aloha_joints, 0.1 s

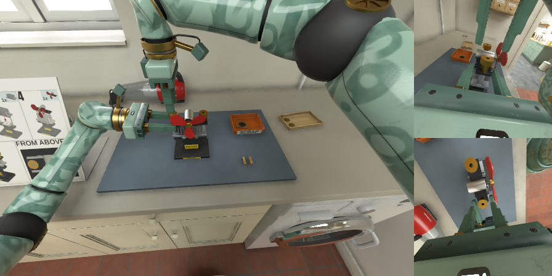R joints 118 -5 -96 58 -107 114 118, 516 61 1119, 1 0 -100, -100 5 -1, 34. L joints 46 28 -27 91 -91 82 -85, 519 68 1054, 0 -99 -14, -100 -1 1, 42. Torso joints 317. Base. Head -5 46. Camera 155 -6 1354, 69 -6 -72, -8 -100 0
[0.799, 0.490, -0.465, 1.588, -1.586, 1.437, -1.480, 0.38, 2.059, -0.093, -1.681, 1.017, -1.867, 1.996, 2.066, 0.31, 0.317, 0.000, 0.000, 0.000, -0.080, 0.802]

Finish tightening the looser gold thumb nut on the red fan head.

[0.707, 0.553, -0.391, 1.728, -1.624, 1.319, -1.333, 0.38, 2.083, 0.068, -1.629, 1.263, -1.856, 1.904, 1.876, 0.36, 0.317, 0.000, 0.000, 0.000, -0.080, 0.801]
